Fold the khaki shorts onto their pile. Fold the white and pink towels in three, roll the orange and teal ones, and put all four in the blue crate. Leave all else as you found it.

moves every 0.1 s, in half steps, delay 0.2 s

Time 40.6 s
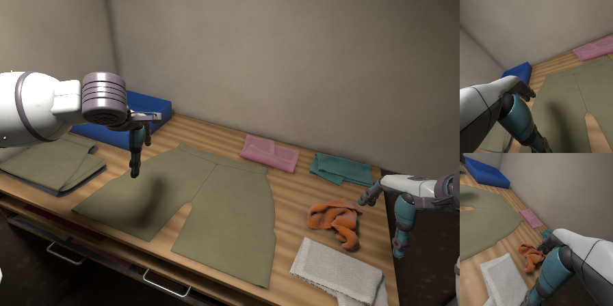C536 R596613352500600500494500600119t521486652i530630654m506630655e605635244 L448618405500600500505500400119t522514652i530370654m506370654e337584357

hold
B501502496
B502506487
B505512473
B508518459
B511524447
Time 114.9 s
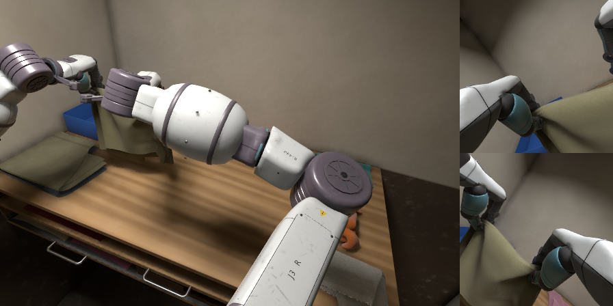C536 R451594435503586550508450586003t521541653i530564655m505564655e554585344 L405594453506587549484550415002t523457653i531435656m507434654e315623353

Le551560513
Le555560512
L502500499e560558512
Le564556511
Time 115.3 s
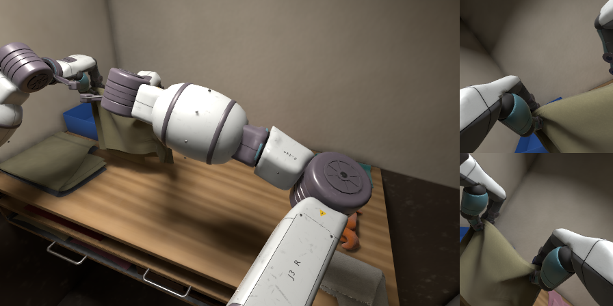C536 R451593435504586550508450586003t521541653i530564655m505564655e554585344 L405594453506587549484550415002t523457653i531435656m507434654e322633355

Le569552510
Le572550508
L500500500e558538506
Le531518502
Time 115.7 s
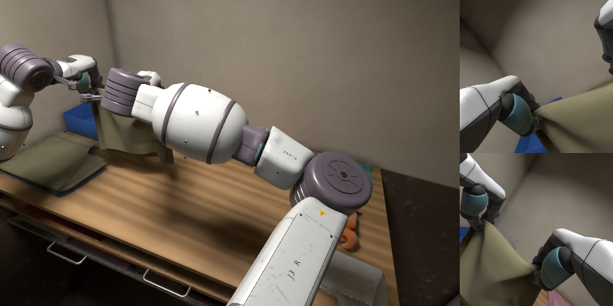C536 R451593435504586550508450586003t521541653i530564655m505564655e554585344 L405594453507587549484550415002t523457653i531435656m507434654e335645358

hold
hold
hold
hold
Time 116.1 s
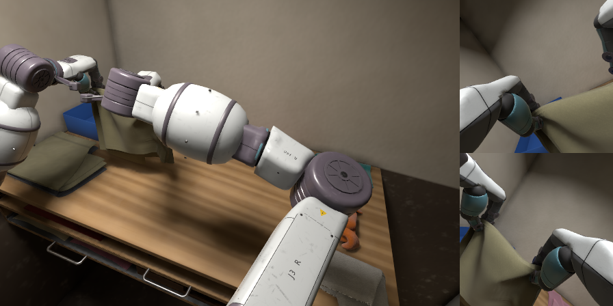C536 R451593435503586550508450586003t521541653i530564655m505564655e554584344 L405594453506587549485550415002t523457653i531435656m507434654e343650359

hold
hold
R496498501 L496500501
R491498504 L491500504
R480500509501498502500 L480500509501498502500
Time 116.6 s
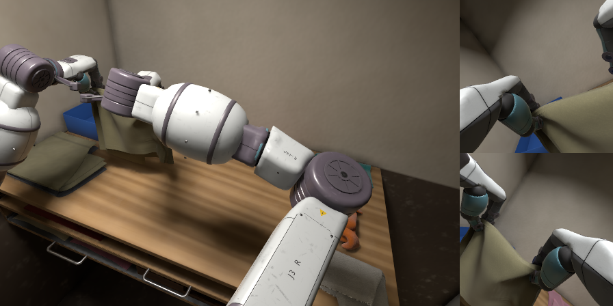C536 R451594435503586550508450586003t521541653i530564655m505564655e554584344 L405594453506587550485550415002t523457653i531435656m507434654e343650359

R470500514 L470498514
R459500519500498500500 L458498520500498500500
R450498523500498500500e457490526 L449498524500496500500
R441500527500496500500e455492527 L441500527
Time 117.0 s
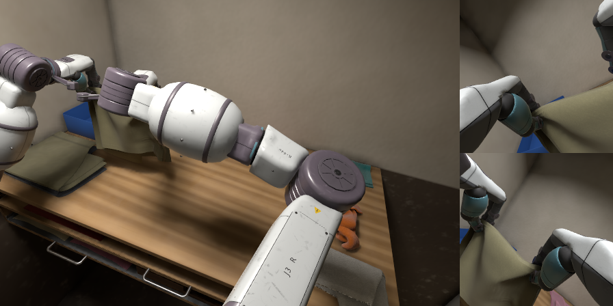C536 R448594436502586550507450586003t521541653i530564655m505564655e550585346 L402594455505587550485550415002t523457653i531435656m507434654e341650358

R439498528500496500500e449494529 L439500528501496502500
R439496531501496502500e446492528 L438494529503494500500
R438502529 L438504529
R437498532501496502500 L436498531501496502500
